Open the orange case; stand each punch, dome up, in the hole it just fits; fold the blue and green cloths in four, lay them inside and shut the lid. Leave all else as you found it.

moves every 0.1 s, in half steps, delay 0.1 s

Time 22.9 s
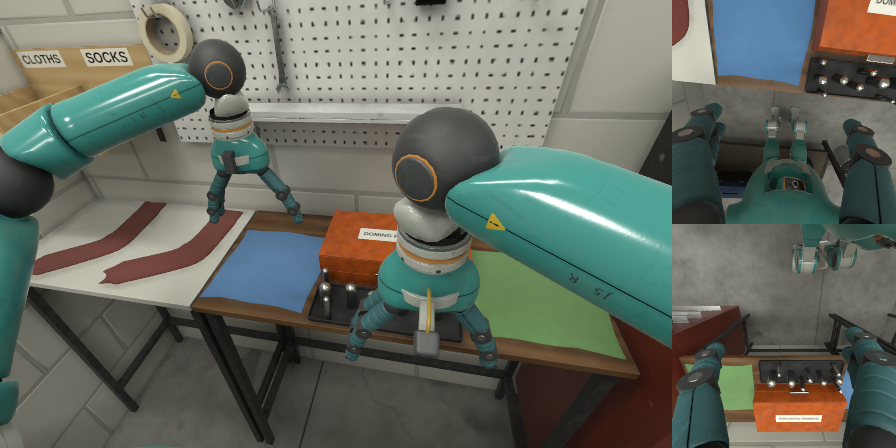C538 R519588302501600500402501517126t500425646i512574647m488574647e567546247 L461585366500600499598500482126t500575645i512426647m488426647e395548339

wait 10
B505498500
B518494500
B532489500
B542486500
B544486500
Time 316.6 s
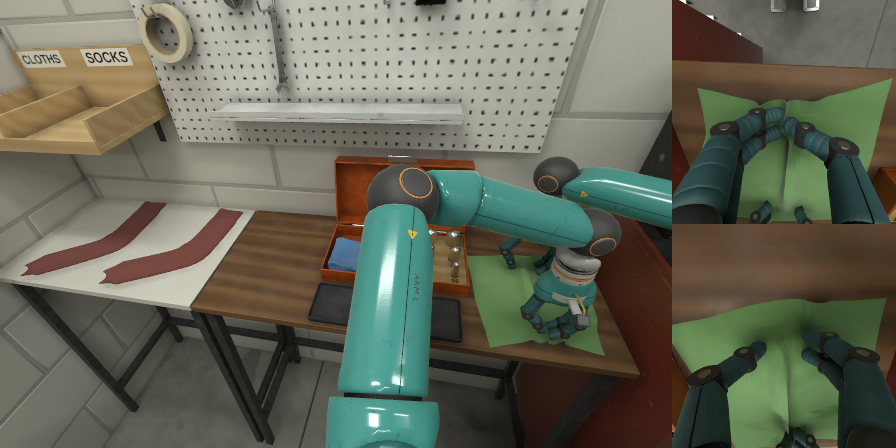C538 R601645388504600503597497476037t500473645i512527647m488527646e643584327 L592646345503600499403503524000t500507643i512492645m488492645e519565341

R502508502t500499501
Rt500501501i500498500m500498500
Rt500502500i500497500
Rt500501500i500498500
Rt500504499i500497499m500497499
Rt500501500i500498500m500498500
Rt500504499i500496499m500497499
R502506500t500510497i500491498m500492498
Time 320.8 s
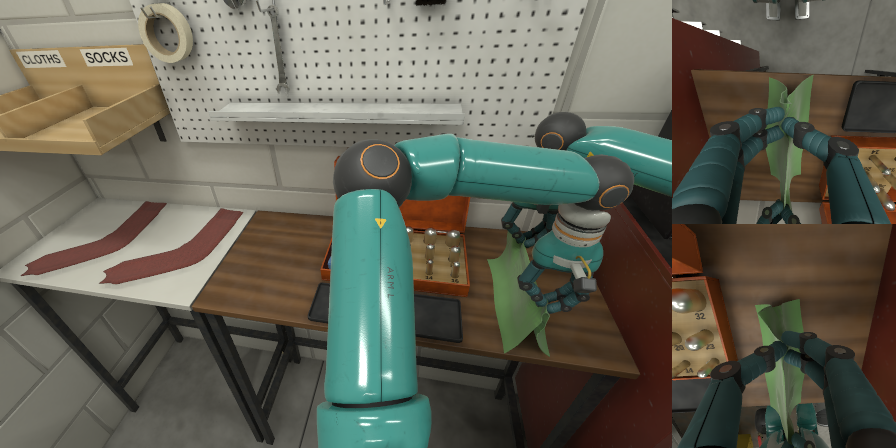C538 R592621385503600505597498476000t500495643i512506645m488506645e637573325 L582621342501600500403501524000t500506643i512493645m488494645e507554336

R471476487500500502500 L471476487
R469478485i500488494 L471478485e470498497
R469482481 L469484481e470508503
R467488482502500500500 L467488482500500502500e468506502
R467492480 L467490480
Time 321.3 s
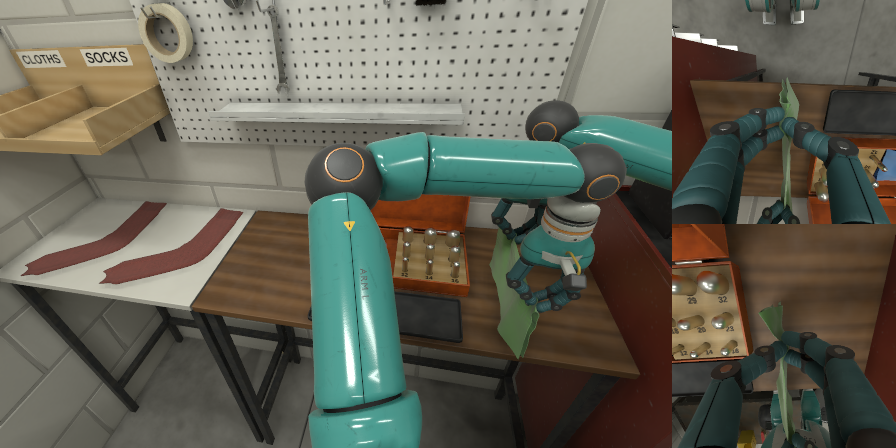C538 R583615381502600506597499476000t500495643i512506645m488507645e633570325 L574616338501600500403501524000t500506643i512493645m488494645e499554336

R467496476502500502500e494486496 L465494476
R467498476 L467498476
R479500485 L479500483
R492502494
hold
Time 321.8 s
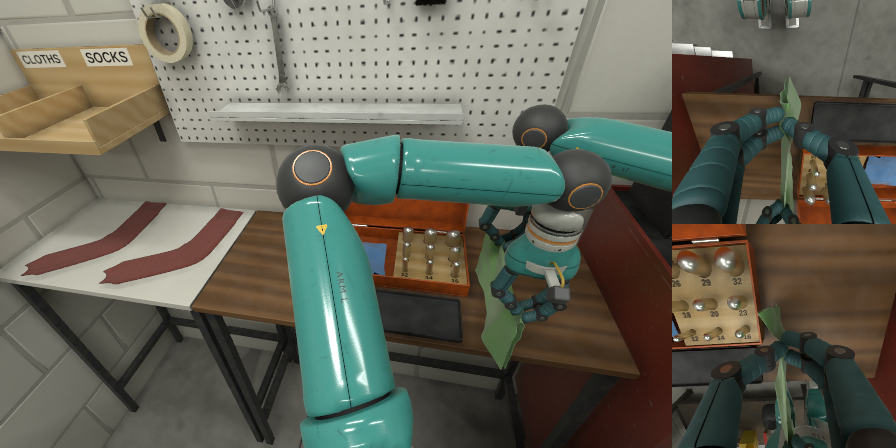C538 R576615376502600507597500476000t500495643i512506645m488507645e632567324 L567615333501600500403501524000t500506643i512493645m488494645e492553335

L500500500
hold
hold
hold
L502502500
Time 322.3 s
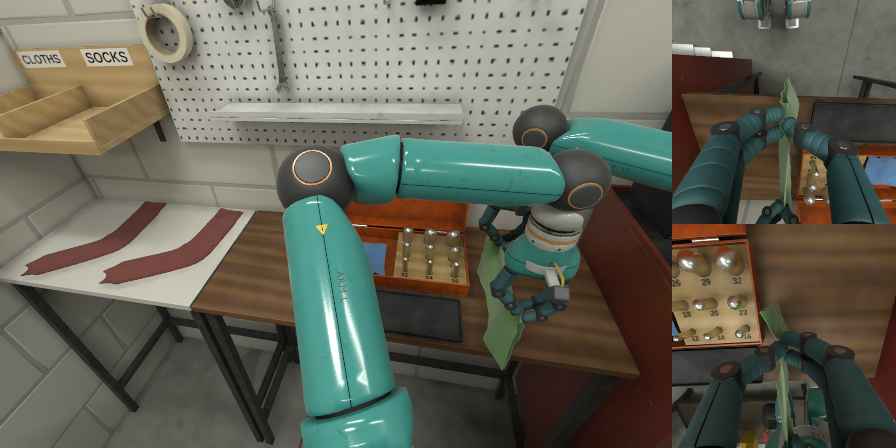C538 R576615376501600507597500476000t500495643i512506645m488507645e632567324 L567615333500600500403500524000t500506643i512493645m488494645e492553335

hold
L502500500
hold
hold
hold
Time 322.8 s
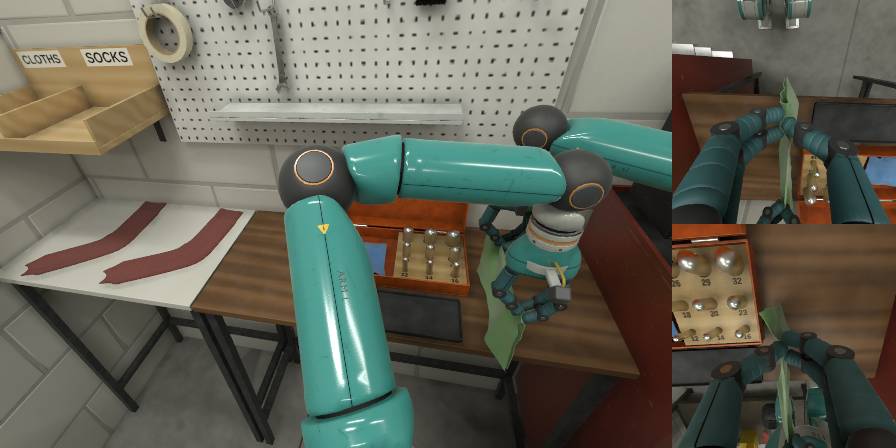C538 R577615376501600507597500476000t500495643i512506645m488507645e632567324 L568615333500600500403500524000t500506643i512493645m488494645e493553335

hold
hold
hold
hold
hold
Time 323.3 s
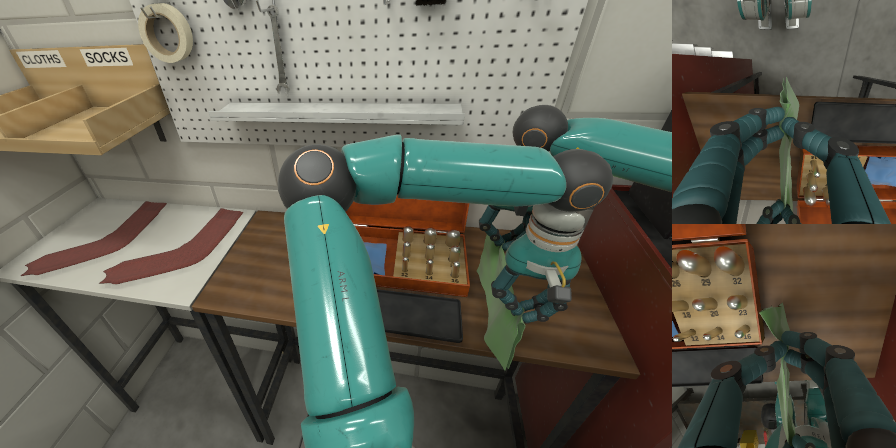C538 R577615376501600507597500476000t500495643i512506645m488507645e632567324 L568615333500600500403500524000t500506643i512493645m488494645e493553335

hold
hold
hold
hold
hold
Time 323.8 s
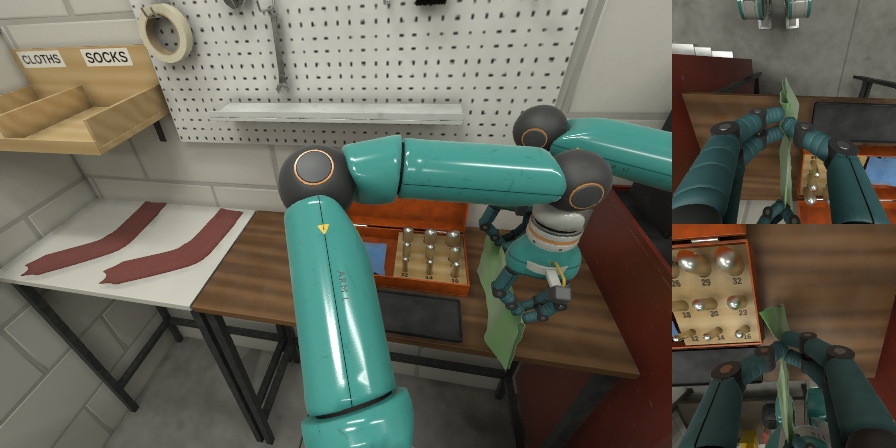C538 R577615376501600507597500476000t500495643i512506645m488507645e632567324 L568615333500600500403500524000t500506643i512493645m488494645e493553335

hold
hold
hold
hold
hold
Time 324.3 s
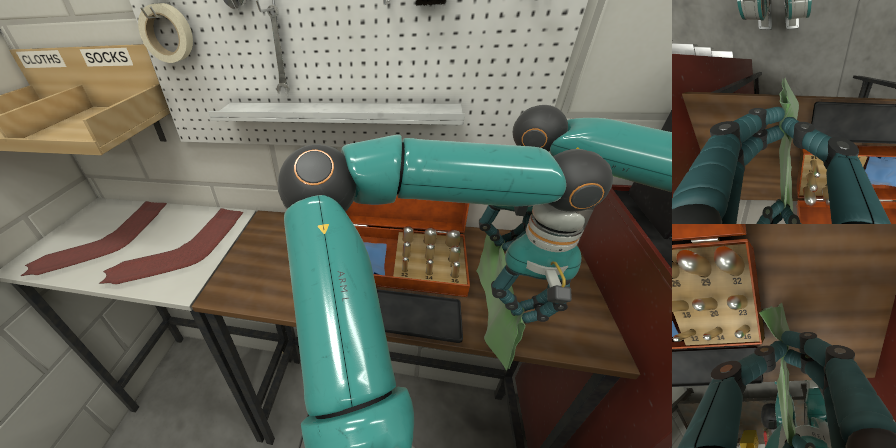C538 R576615376501600507597500476000t500495643i512506645m488507645e632567324 L568615333500600500403500524000t500506643i512493645m488494645e493553335

hold
hold
hold
hold
R508502492500500504500 L508504492500498504500
R517506483500500506500 L519508483500498506500e532504508
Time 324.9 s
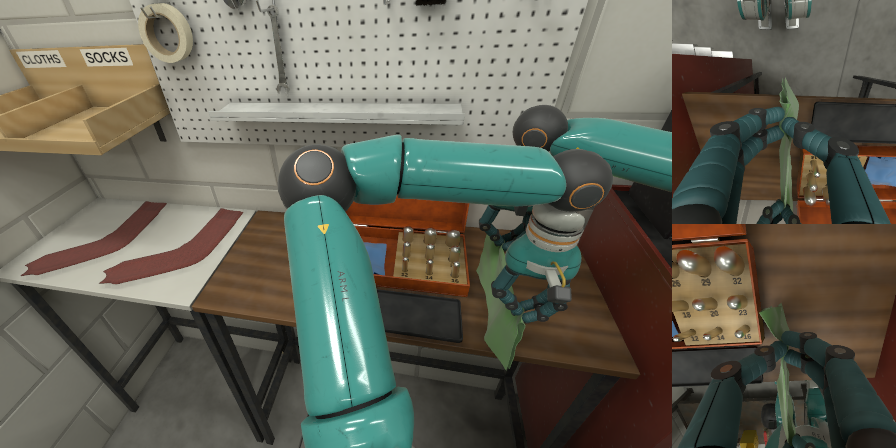C538 R577615375500600507597501476000t500495643i512506645m488507645e633568324 L568615333499600500403499523000t500506643i512493645m488494645e494553335

R531512483500500506500 L531514483502500508500e545514516
R539518486500500506500 L539518486502500508500
R545522488500500508500 L546522490500500506500
R550520490502500508500 L550522490500500506500
R550522490502498506500 L550522490502500506500
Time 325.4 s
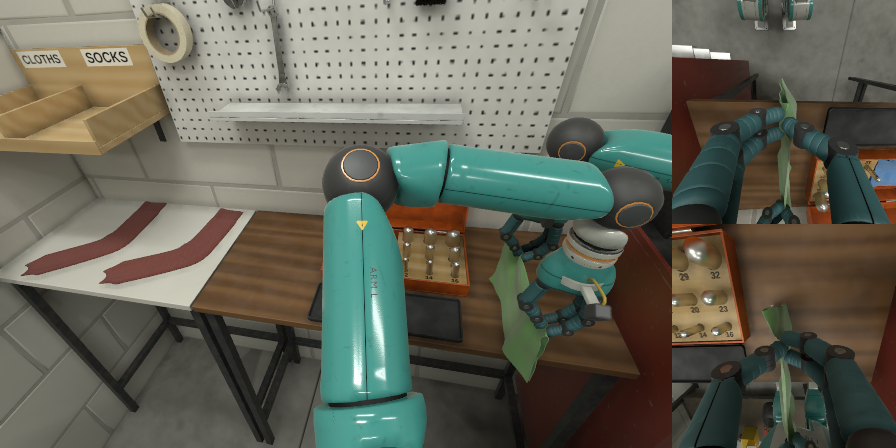C538 R586619372494600508597507476000t500495643i512506645m488507645e645569322 L578620329493600501403493523000t500506643i512493645m488494645e505555338

R550526490500498506500 L550526490502500506500
R548530490500500508500 L548530490500500506500
R546532490500500508500 L546534490500500506500e562508491
R544536492500500506500 L542536490502500506500e558512491
R540538492500500506500 L538536492502500506500e554518493
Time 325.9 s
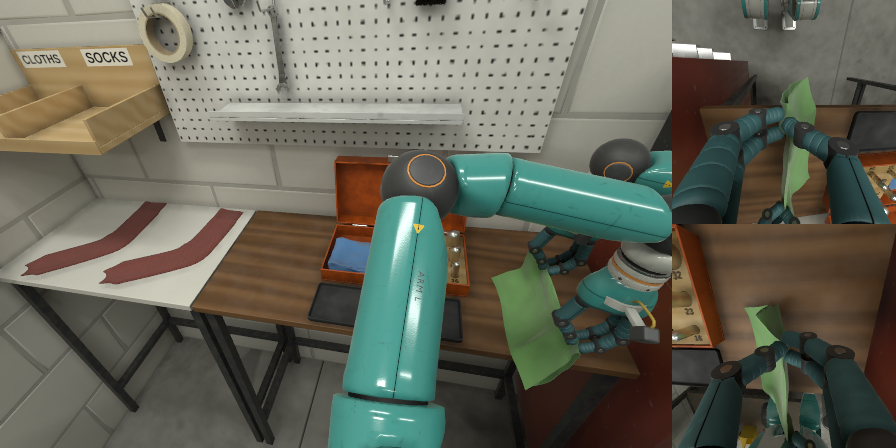C538 R600628369487599509596514477000t500495643i512506645m488507645e664576315 L592629326486599502404486523000t500506643i512493645m488494645e526559337

R534538492500500506500 L534538494500500506500e550520494
R530540495500500506500 L530540495502500506500
R526540495500498508500 L526540495502500506500
R522538495502498508500 L522538495500500506500
R516534497 L518534497
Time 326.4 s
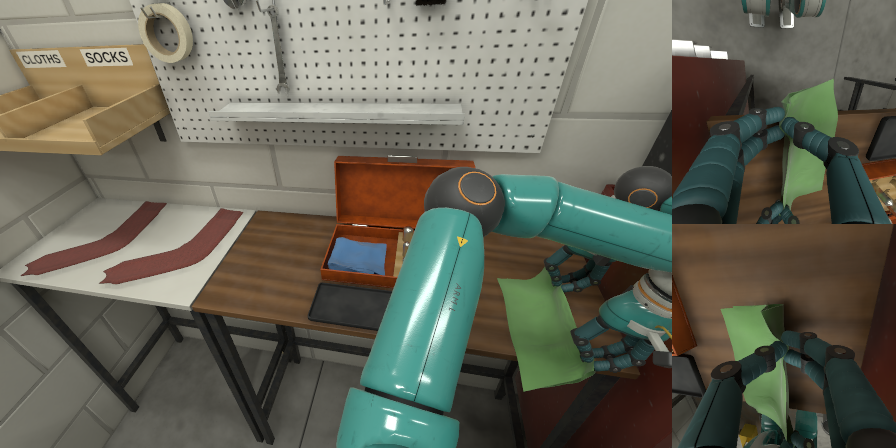C538 R608639367481598510595521478000t500495643i512506645m488507645e673582310 L599639325480598503405480523000t500506643i512493645m488494645e539565335

R512530499 L512530497
R508522500 L506520498
R504512500 L504512500
L502506500
hold
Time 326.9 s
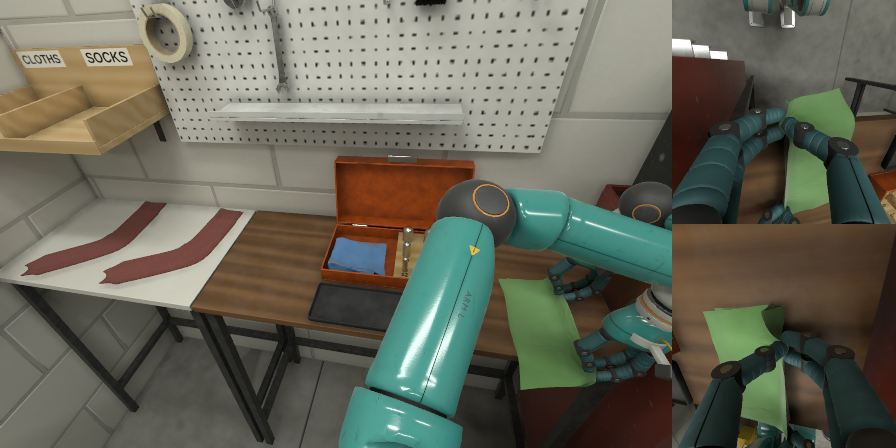C538 R610643367481598511595521479000t500495643i512506645m488506645e675584309 L601644324480598503405480523000t500506643i512493645m488494645e542569335

hold
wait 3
L504500504
hold
L502502502
hold
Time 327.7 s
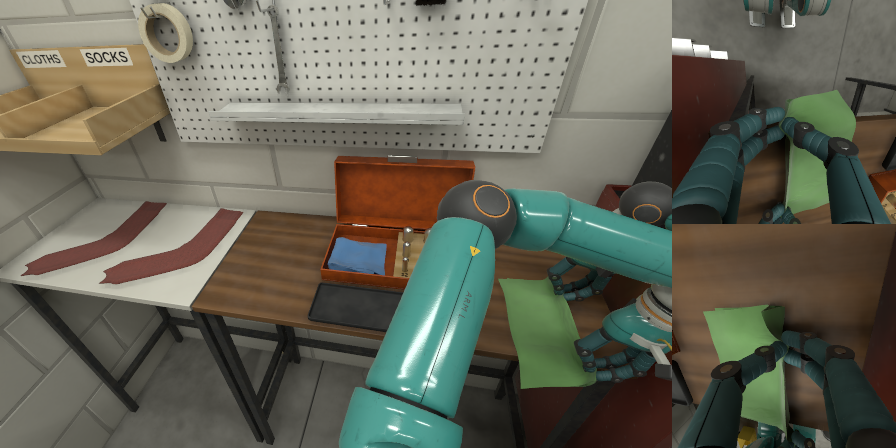C538 R610643367481598511595521479000t500495643i512506645m488506645e675584309 L601644324480598503405480523000t500506643i512493645m488494645e542569335

hold
R500500500 L500498502
R500494500t500513493 L502496502
R500492502t500507496i500494497m500495497 L502494502t500494497i500505498m500505498
Rt500494500i500506500m500505500 L502496500t500506501i500495501m500495501
R510498498t500485502i500513501m500512501e504490494 L510498498t500514503i500488502m500487502
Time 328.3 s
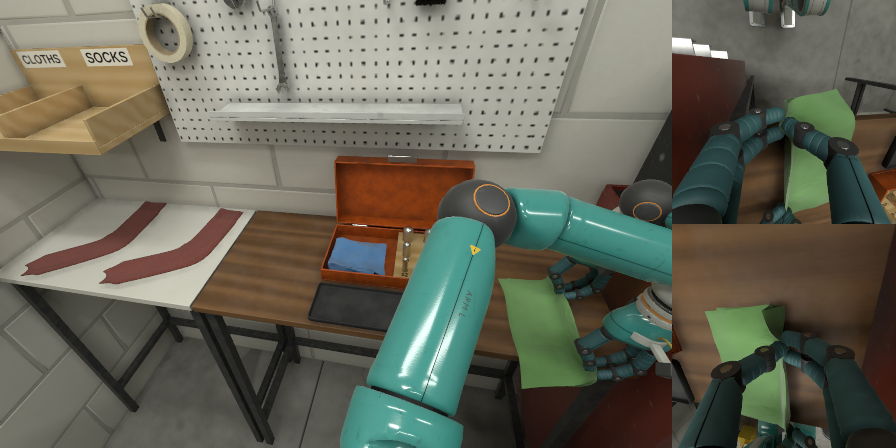C538 R610642367481598510595521478000t500494643i512506645m488507645e674584309 L602644325480598503405480523000t500506643i512493645m488493645e542568335

R522500495t500484502i500515501m500514502 L522500495t500516503i500487502m500486502
R528498495i500511501m500510502 L528498495t500511502m500490501
R526494497t500495501i500505501 L526494495i500496500
R518482497 L518482497t500501500e515488485
R508468500t500497500i500503500m500503500 L508468500t500503500i500497500m500497500
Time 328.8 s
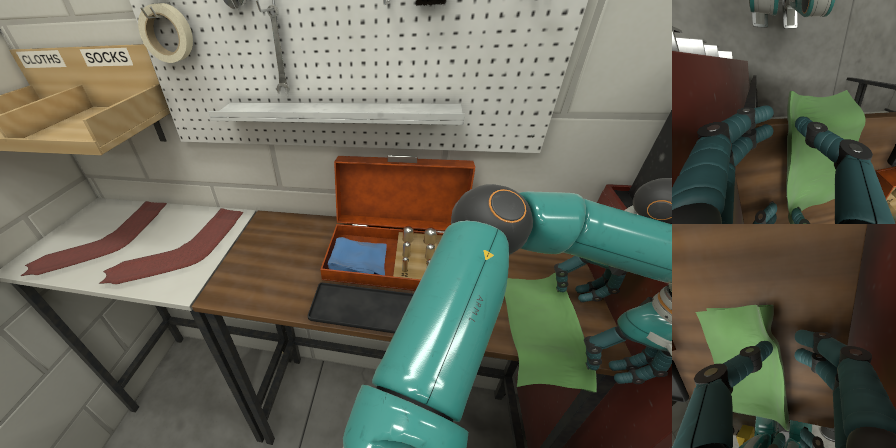C538 R615641366481598510595521478024t500478645i512520647m488520647e678582305 L607642323480598503405480523024t500522646i512480647m488480647e547568332

R498452500m500503500 L496452500m500497500
R490446502t500498500 L490446502
R490464502 L492464502
hold
hold
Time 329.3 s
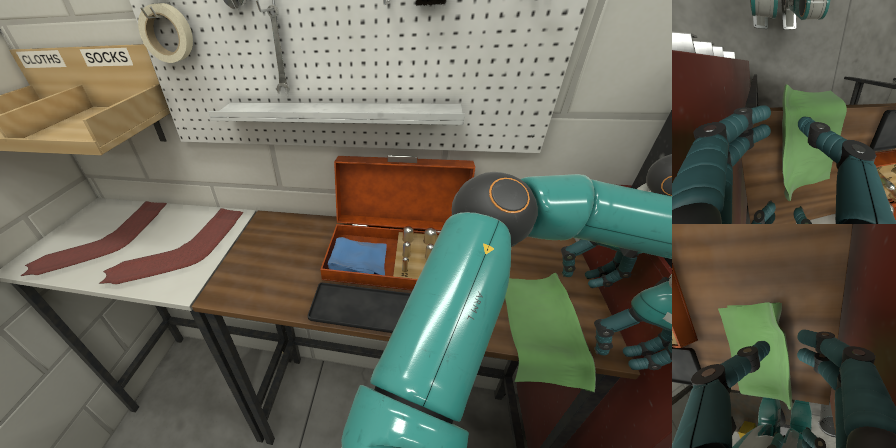C538 R614630366481598510595521479030t500476645i512523646m488523647e676579306 L606632324480598503405480523030t500524646i512478647m488477647e545564331

hold
hold
hold
L498500500
hold
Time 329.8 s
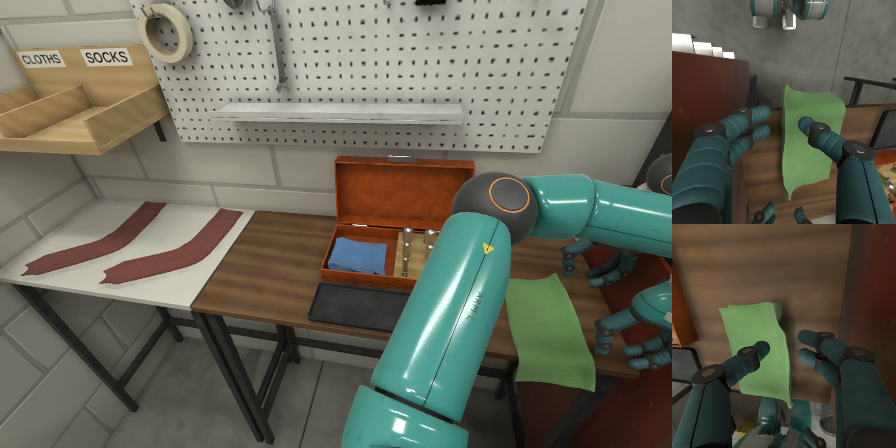C538 R614630366481598510595521479030t500476645i512523646m488523647e676579306 L606632324480598503405480523030t500524646i512477647m488477647e545564331

hold
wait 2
L500502500
R500502500
Re500492500 Le502490498
hold
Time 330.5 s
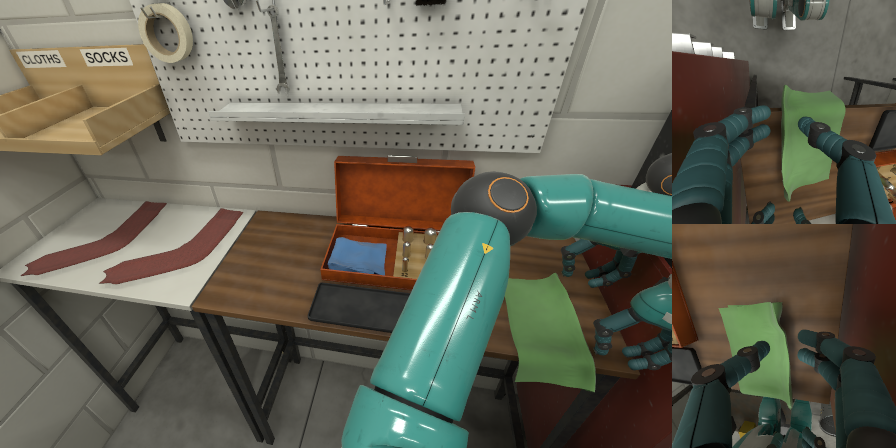C538 R615631366481598510595521478030t500476645i512523646m488523647e676578306 L606632324480598503405480523030t500524646i512477647m488477647e545563331

Re498482498 L500502498e504486498
Re498482498 Le504488500
R500500500e498478498 Le504482498
Re498480500 L500504500e504484500
R500502500e496474500 Le506480498
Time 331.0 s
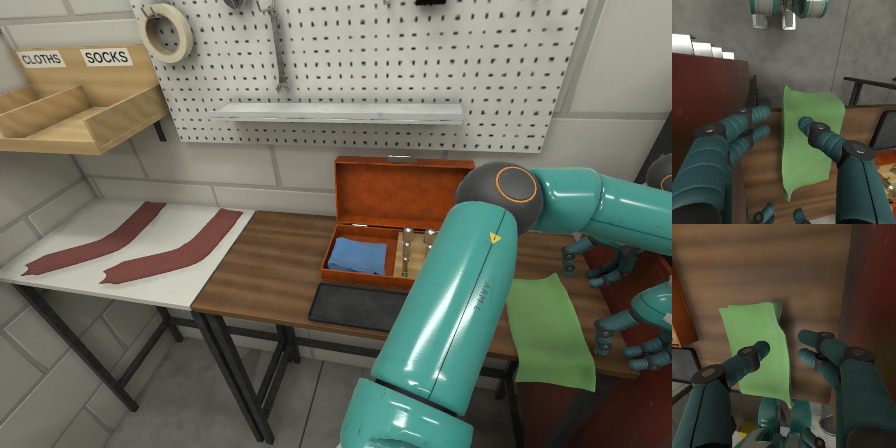C538 R615631366481598510595521478030t500476645i512523646m488523647e676573305 L606632323480598503405479523030t500524646i512477647m488477647e545559330

Re496472498 Le506478496
Re496478498 L500504500e506482496
R500502500e496478500 Le506484496
Re494478498 Le504484496
Re492474498 Le506480492
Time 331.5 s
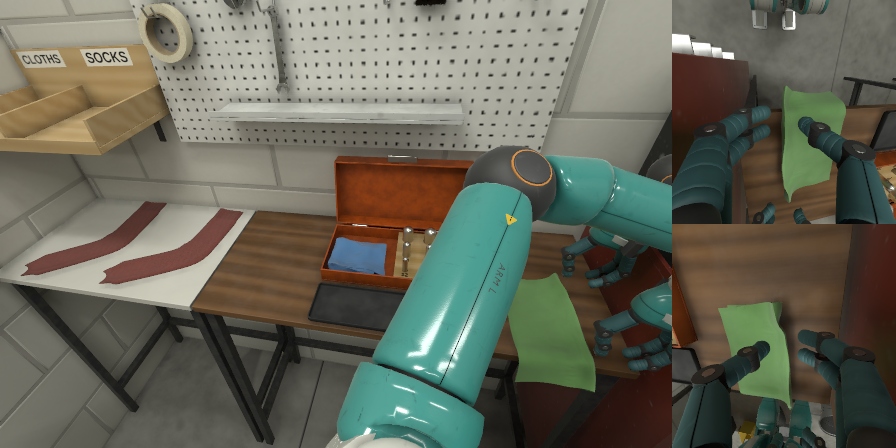C538 R615631366481598510595521479030t500476645i512523646m488523647e675566305 L606633323480598503405479523030t500524646i512477647m488477647e547554329

Re490472498 Le506478490
R500504498498502500500e490476498 Le505484488
Re488474497 Le505480486
Re486474495 L500500500500502500500e505480484
Re484474493 Le505482480
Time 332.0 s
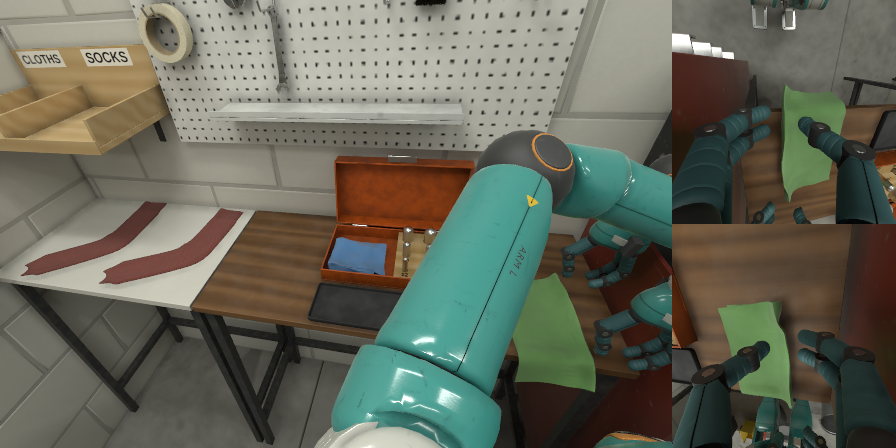C538 R615631366481598510595521478030t500476645i512523646m488523647e671559304 L606632324480598503405479523030t500524646i512477647m488477647e548548326

R500500500e480472491 Le507480474
Re480476491 L500500500e505482474
R500500500e486484493 L498500500e503490480
Re492492494 Le501494488
R500496500502500500500 L500498500
